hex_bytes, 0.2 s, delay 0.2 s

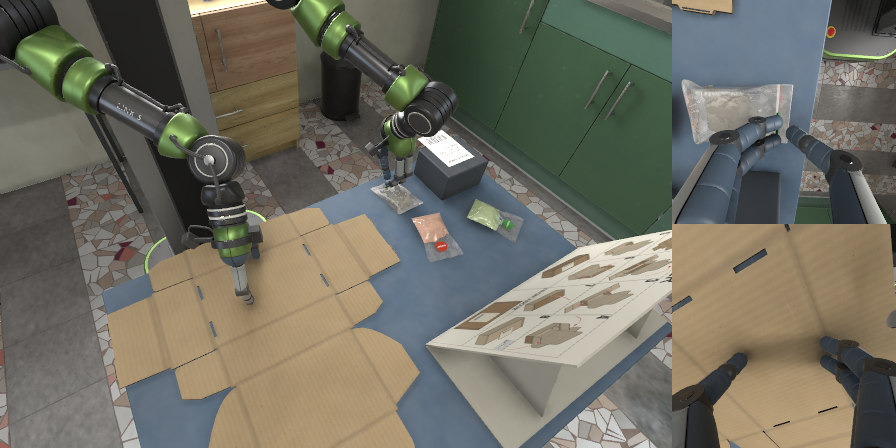R -145 621 393, 7 100 2, -13 -1 99, 79, tips 0 -50 145, 12 46 146, -12 48 147. L 148 617 667, 0 100 0, -50 0 86, 3, tips 0 11 145, 12 -10 147, -12 -10 147. Base. Camera 640, 2 77 64, 100 -3 0

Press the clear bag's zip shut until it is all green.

84E83776D7E57799779318008558018007B98028007AF805805804883800800800F9A8008008008008137FD8008137FE800800800
